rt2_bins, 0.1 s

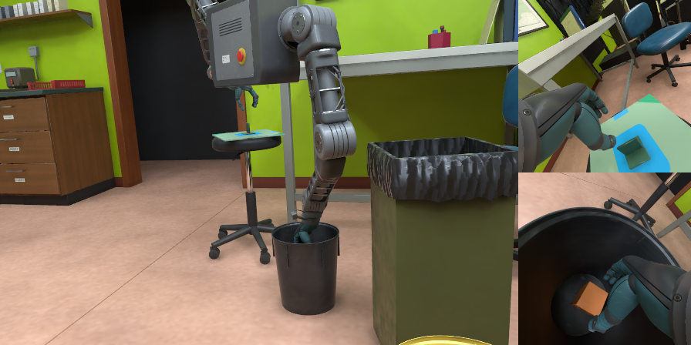R 121 -52 175, -4 -27 -96, 16 95 -27, 81, tips 15 -1 124, 21 95 125, 4 95 125, -12 96 122. L 275 544 695, 16 -6 -98, -95 25 -17, 45, tips 15 -17 124, 21 -77 125, 3 -77 125, -12 -77 121. Base. Camera -768 -1245 792, 51 84 -20, 85 -53 -7

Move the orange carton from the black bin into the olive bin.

0 128 128 120 128 128 128 40 128 128 128 128 128 128 128 128 128 128 128 128 128 128 128 128 128 128 135 128 128 128 128 128 128 128 128 128 128 128 128 128 128 128
